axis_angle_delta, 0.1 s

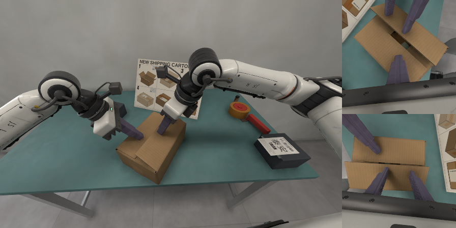R 452 -68 965, 29 29 -91, 70 -71 0, 60. L 444 37 941, 9 -47 -88, -98 -19 0, 0. Base. Camera 151 -19 1285, 74 -17 -65, -22 -97 0

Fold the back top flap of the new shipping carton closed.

right position: 1.5 1.3 -1.7; rotation: 0.54 -0.57 -0.62 0.7
left position: 0.0 -0.1 -0.5; rotation: 0.14 0.99 -0.10 0.5
base: 0.0 0.0 0.0
